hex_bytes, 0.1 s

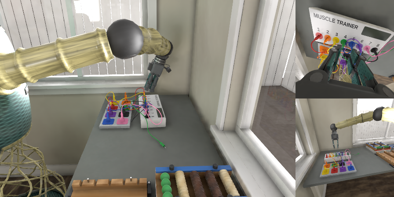R 4 407 1065, -36 93 -2, 4 -1 -100, 29. Camera 574, -1 41 91, 100 2 0

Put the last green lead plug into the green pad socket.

7FF8DD76882C8E38CFAE3
